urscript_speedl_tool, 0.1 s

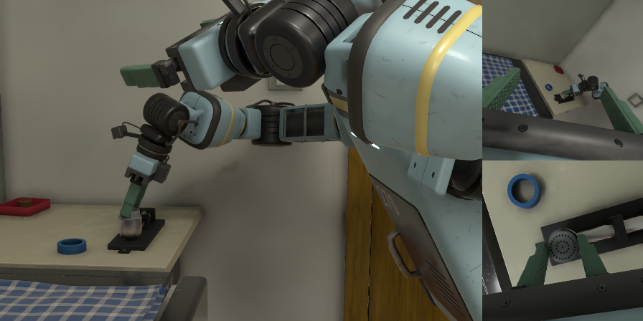R -226 318 1328, -37 92 7, 14 -1 99, 40. L -75 1 748, -64 7 77, 68 -42 60, 110. Base. Camera 1248, 0 16 99, 100 0 0

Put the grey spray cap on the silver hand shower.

speedl(in_tool([0.000, 0.000, 0.000, 0.00, 0.00, 0.00]), a=5) # right
rq_move(127) # right
speedl(in_tool([0.000, 0.000, 0.000, 0.00, 0.00, 0.00]), a=5) # left
rq_move(0) # left
set_base([0.000, 0.000, 0.00])
